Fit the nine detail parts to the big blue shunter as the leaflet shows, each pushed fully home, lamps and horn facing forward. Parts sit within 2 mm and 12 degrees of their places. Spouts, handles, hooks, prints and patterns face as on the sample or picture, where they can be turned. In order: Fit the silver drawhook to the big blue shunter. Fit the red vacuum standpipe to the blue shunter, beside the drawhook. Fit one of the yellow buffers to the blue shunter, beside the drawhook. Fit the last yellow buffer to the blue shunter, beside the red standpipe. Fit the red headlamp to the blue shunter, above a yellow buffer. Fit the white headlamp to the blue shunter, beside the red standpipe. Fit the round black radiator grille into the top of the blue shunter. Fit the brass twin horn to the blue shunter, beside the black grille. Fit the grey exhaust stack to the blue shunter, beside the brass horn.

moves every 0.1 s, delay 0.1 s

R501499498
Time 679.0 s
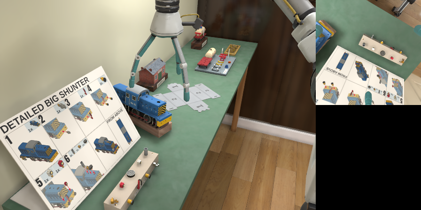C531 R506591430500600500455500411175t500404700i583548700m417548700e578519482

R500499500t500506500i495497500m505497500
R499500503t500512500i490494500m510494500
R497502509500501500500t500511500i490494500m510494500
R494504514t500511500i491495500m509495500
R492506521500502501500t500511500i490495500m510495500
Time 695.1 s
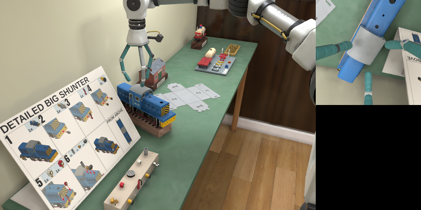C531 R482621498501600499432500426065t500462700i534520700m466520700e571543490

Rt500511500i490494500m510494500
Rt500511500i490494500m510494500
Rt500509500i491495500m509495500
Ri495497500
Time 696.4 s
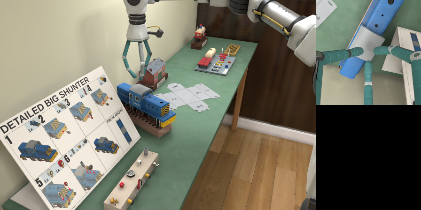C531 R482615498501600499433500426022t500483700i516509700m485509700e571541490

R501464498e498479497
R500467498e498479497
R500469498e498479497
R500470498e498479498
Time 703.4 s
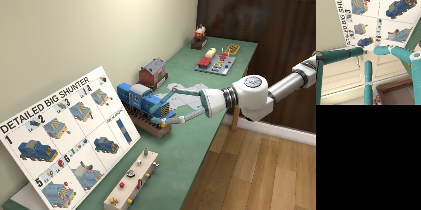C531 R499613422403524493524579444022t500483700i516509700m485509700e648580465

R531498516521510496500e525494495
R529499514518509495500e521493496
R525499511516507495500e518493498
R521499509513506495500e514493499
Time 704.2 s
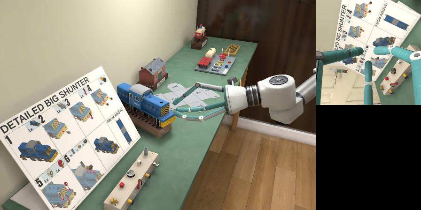C531 R516613433406530518525593472022t500483700i516509700m485509700e660578463

hold
hold
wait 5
R499505496501501500500i499500500
R498514493502501500500
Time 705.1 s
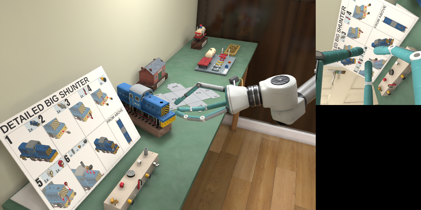C531 R517613433407531519525593473022t500483700i516509700m485509700e660578463

R496528489504502500500
R495540485505503500500
R494553481507505500500
R494560478507506501500
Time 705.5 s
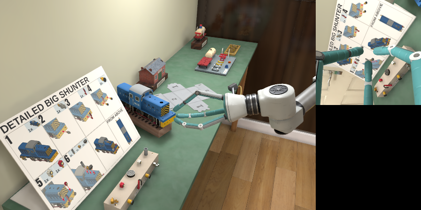C531 R515620431407530522524594475022t500483700i515509700m485509700e659585459

R493564477508506501500
R493565477508506501500
R492566477508505500500
R491564479508505500500
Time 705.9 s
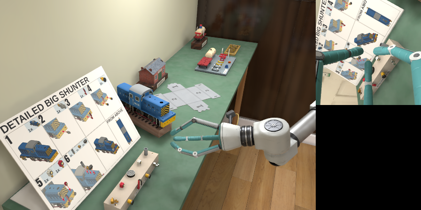C531 R513640425409527530522596482022t500483700i515509700m485509700e655602446

R484557485508505500500
R477547493507505500500
R473531501505504500500e471517483
R474518506
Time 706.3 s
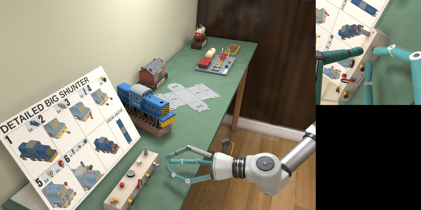C531 R509659421410523538520597489022t500483700i515509700m485509700e648614434

R479508507
R484502506
R490500504
hold
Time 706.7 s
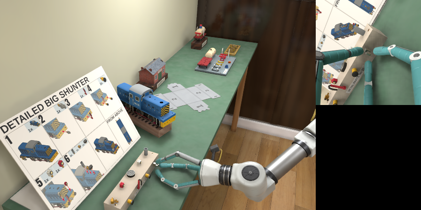C531 R502664423411522540520598491022t500483700i515509700m485509700e641617431

R498499500
hold
hold
hold
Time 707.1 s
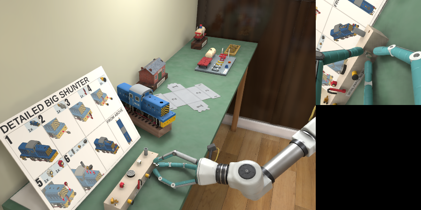C531 R500664424411523540520597490022t500483700i515509700m485509700e640617431

Rt500506499i494496499m507496499
hold
Rt500505500i494496499m507496499
Ri494496499m507496499
Ri494497499m505497499
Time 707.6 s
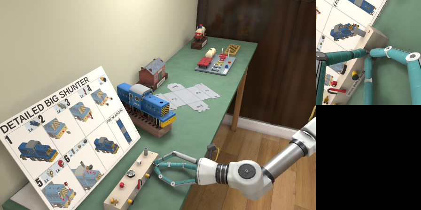C531 R500664424411523540520597490006t500489700i508504699m493504699e640617431

Ri493497499m505497499
Ri492497498m507497497
Rt500502499i491497497m510496496
Ri489497496m511496496
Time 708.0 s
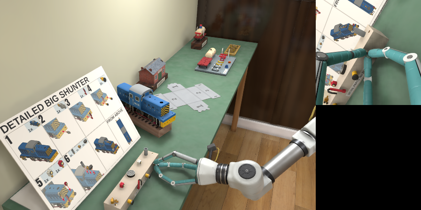C531 R500664424411523540520597490004t500489700i506503699m494502699e640617431

Rm511497496
Rt500503499i488498496m512498496
hold
hold
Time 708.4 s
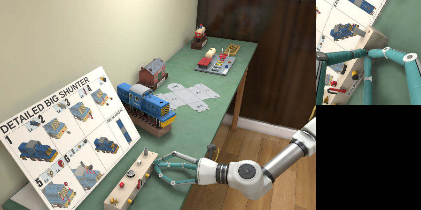C531 R500664424411523540520597490003t500489699i506503699m495502699e640617431

R503499497
R506499496
R509499495
R512498494
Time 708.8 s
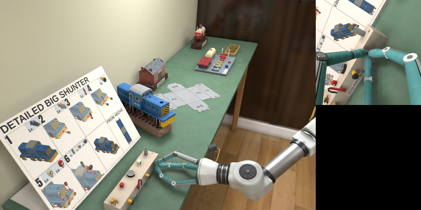C531 R501664424411523540520597490003t500489699i506503699m495502699e640617431

R517496493501502500500
R522492495501504500500
R527488509501506501500
R530486526501508501500
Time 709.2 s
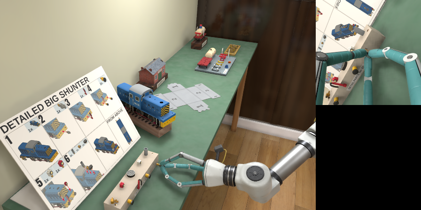C531 R506663422412523542520597490003t500490699i506503699m495502699e643617431

R529484543502510502500
R526484553502511502500
R523484558502511502500
R522484560502512502500
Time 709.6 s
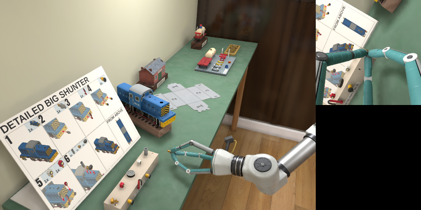C531 R515658436417521551518598490003t500490699i506503699m495502699e650613434

R519484560501512502500e512481520
R515485558501511501500
R503488553501510501500
R492492544501509501500
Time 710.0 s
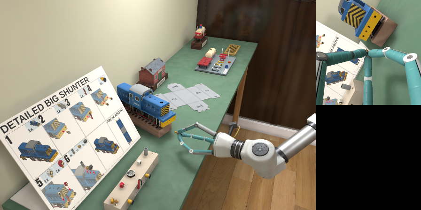C531 R522653456423519561515598489003t500490699i506503699m495502699e654607440

R485495532
R485497520501504501500
R490498510
hold
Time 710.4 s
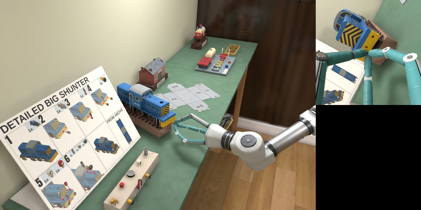C531 R518652467427517566513598489003t500490699i506503699m495502699e651607442

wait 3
R500499499
R500499500
R499499500
R499499501
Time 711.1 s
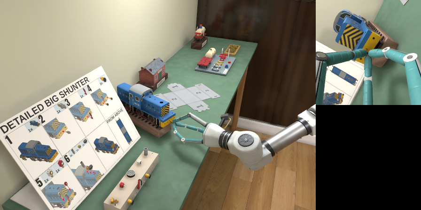C531 R517652468427517567513599489003t500490699i506503699m495502699e650608441

R498499501
R498499501
R497498501500500499500
R497498502500499498500
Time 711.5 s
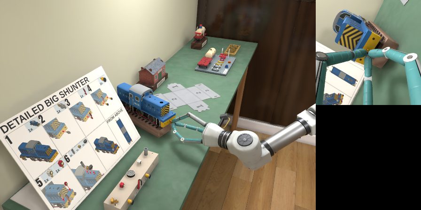C531 R516652468427517567513599489003t500490699i506503699m495502699e649608442

hold
hold
hold
R498498501
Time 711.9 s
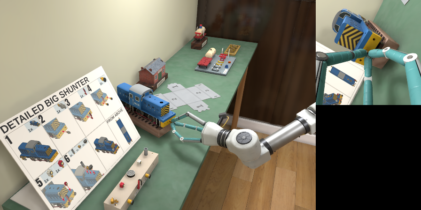C531 R516652469427518566515598489003t500490699i506503699m495502699e649607442

R497498501
R496498502
R496498503
R496498503
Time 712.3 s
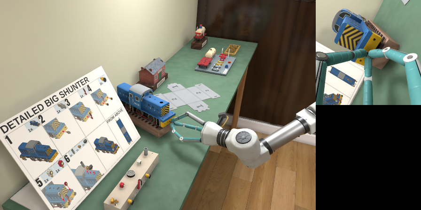C531 R515652469427519566515598489002t500490699i506504699m495502699e649607442

R496497503
R495498504
R495498504t500498501
R495498504i492498498
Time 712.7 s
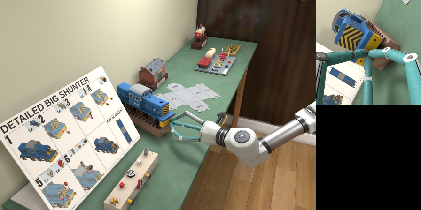C531 R514652470427519566515598489002t500490699i506504699m495503699e648607442

R495498504t500497502
Rt500499501
Rt500501499i491498497
R497497502
